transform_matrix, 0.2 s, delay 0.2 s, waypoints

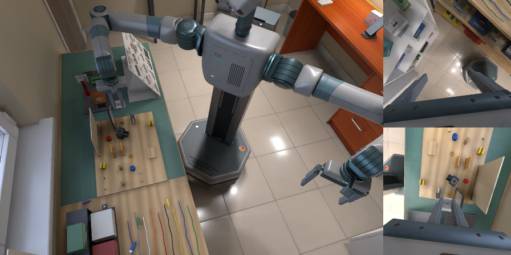R 428 -427 960, 1 0 -100, 71 -71 0, 25. L 433 532 1089, 0 0 -100, 0 -100 0, 128. Base. Camera 930 214 1928, -49 -23 -84, -48 87 5
right matrix: 0.708 0.706 0.006 0.428 0.706 -0.708 0.002 -0.427 0.006 0.003 -1.000 0.960; gripper: 0.025
left matrix: 1.000 0.000 -0.002 0.433 0.000 -1.000 -0.002 0.532 -0.002 0.002 -1.000 1.089; gripper: 0.128
base: 0.000 0.000 0.000

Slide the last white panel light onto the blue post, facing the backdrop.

right matrix: 0.714 0.700 -0.002 0.347 0.700 -0.714 -0.007 -0.529 -0.007 0.004 -1.000 0.980; gripper: 0.000
left matrix: 1.000 0.001 -0.001 0.433 0.001 -1.000 -0.001 0.532 -0.001 0.001 -1.000 1.089
